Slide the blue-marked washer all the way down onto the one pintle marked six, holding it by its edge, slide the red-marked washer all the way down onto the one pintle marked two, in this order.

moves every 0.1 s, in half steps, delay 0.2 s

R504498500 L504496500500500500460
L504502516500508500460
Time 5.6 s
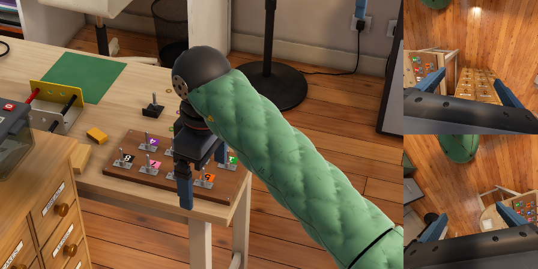C541 R585687571500600500453500412110e651650678 L496700450500600500453500412110e582680364

L503512538500522500460e476494520
L503524568500534500460
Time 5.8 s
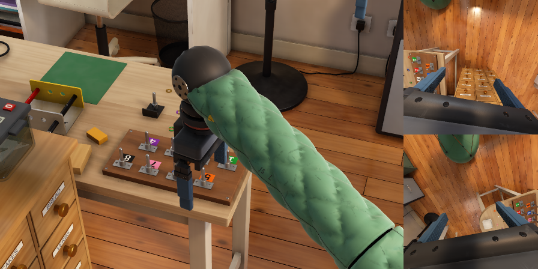C541 R586687571500600500453500412110e651650678 L496701451500600500451500413098e582680365

L504536590500538500460
R502498502 L506538604500536502467
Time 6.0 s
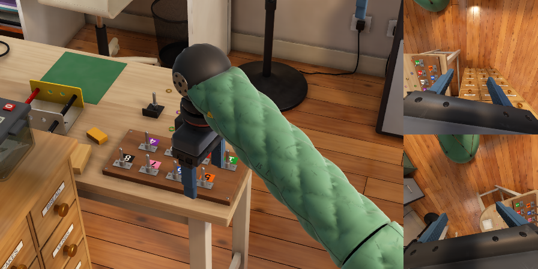C541 R586687571500600500453500412110e651650678 L496703457500600500442500419058e579679367

L506540604500536500500
L506542606500536500500e451460561
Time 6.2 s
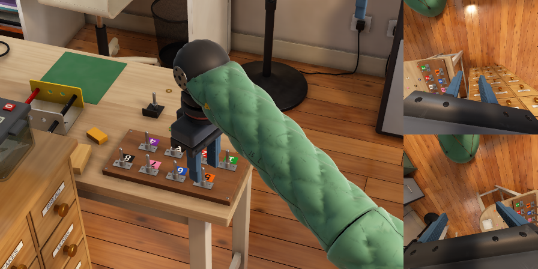C541 R585687571500600500453500412110e651650678 L496708467500600499432500427025e575676372

L506542606502536500500e451460565
L506540604502536502500e449466569
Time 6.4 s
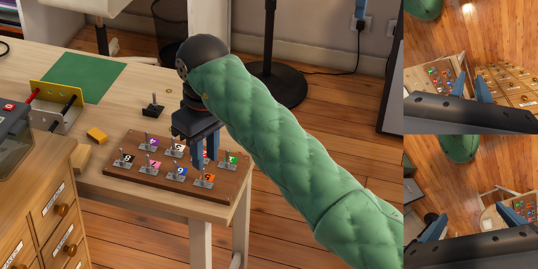C541 R585687571500600500453500412110e651650678 L497712478501600499423500437025e571672377

L506540604502536500500e445474575
L504540606500536500500e446476579
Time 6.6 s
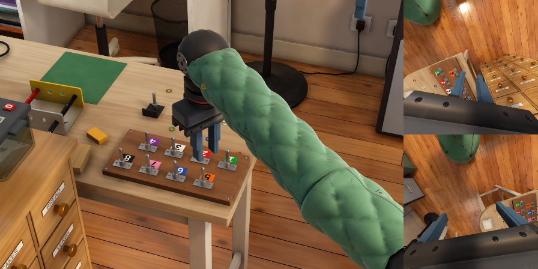C541 R585687571500600500453500412110e651650678 L497717489500600499415500447025e566669383

L504540604502536500500e446482583
L504542608502538502500e446484587
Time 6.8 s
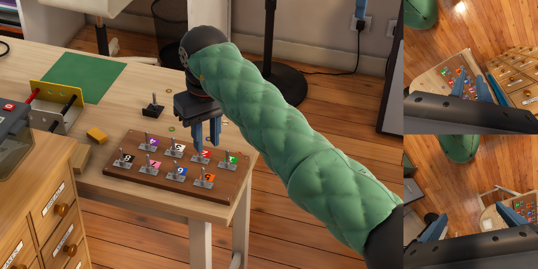C541 R585687572500600500453500412110e651650678 L497721499501600499409500458025e561666391

L506540604502536502500e448488589
L506540602500536500500e448494593
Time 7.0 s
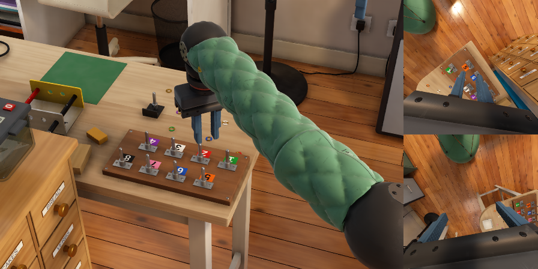C541 R585687572500600500453500412110e651650678 L497726511500600500404500471025e556664399

L506540602500536500500e450500595
L504542602502536500500e452504597
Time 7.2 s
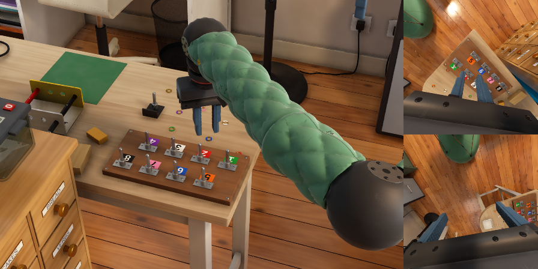C541 R585687572500600500453500412110e651650678 L498731521500600499401500484025e552663407

L504546604502536502500e454510597
L504556596500536502500e456518595
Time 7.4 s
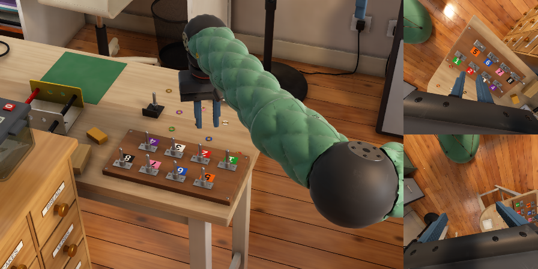C541 R585687571500600500453500412110e651650677 L498735532501600500400501497025e547662416

L504568586500536500500e460526589
L505578568502536500500e463536577
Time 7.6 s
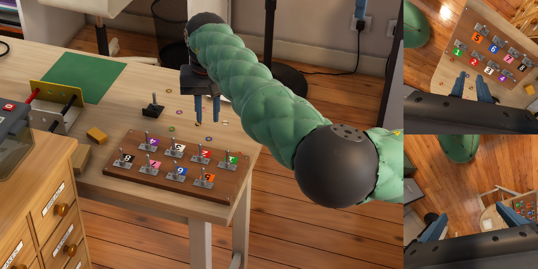C541 R585687572500600500453500412110e651650677 L498741542500600499400500509025e543663425

L503578540502534500500e471542555
L502570518502526502500
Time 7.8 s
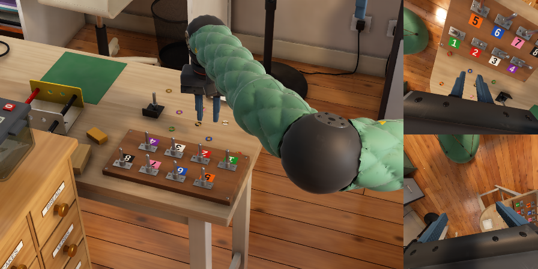C541 R585687572500600500453500412110e651650677 L498749550501600499403501522025e540666433

L502552506500514502500
L504530500
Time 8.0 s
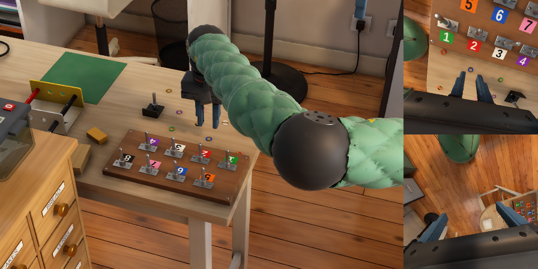C541 R585687571500600500453500412110e651650677 L498758552501600500405501532025e538670435

hold
hold
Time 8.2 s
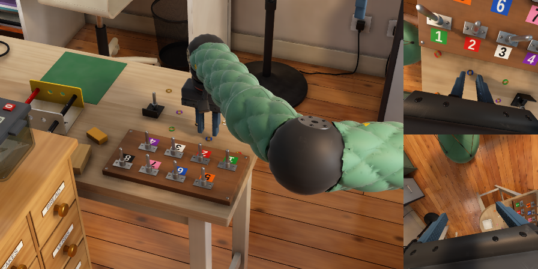C541 R585687571500600500453500412110e651650677 L499761552500600499406500534025e538672436

L502496502
hold
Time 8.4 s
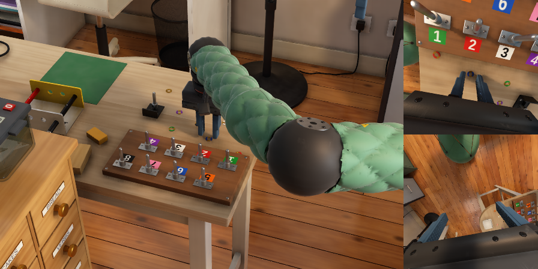C541 R586687572500600500453500412110e651650677 L499762552500600500406500534025e537672436

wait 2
L504492498
hold
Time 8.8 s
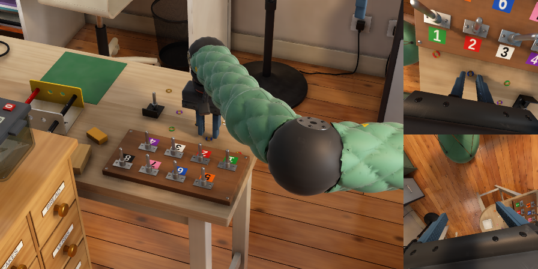C541 R585687571500600500453500412110e651650677 L499762552500600500406500534025e537672436

hold
hold
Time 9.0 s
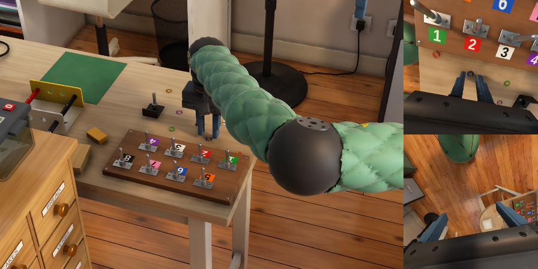C541 R585687571500600500453500412110e651650677 L499761552500600500406500534025e538672436

hold
L502500502
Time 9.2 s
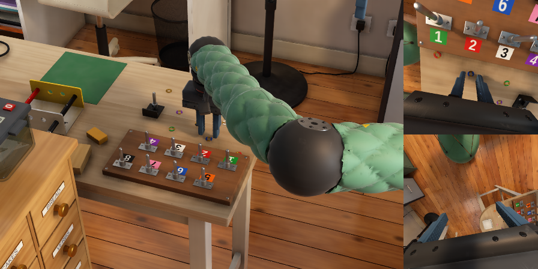C541 R585687571500600500453500412110e651650677 L499761552500600500406500534025e538672436

L502502502
L504506500
L504506500
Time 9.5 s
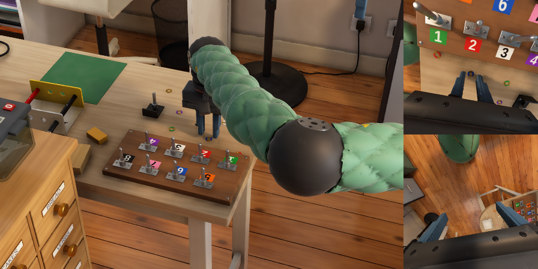C541 R585687571500600500453500412110e651650677 L499762552500600500406500534025e537672436

L502506500
L502506500
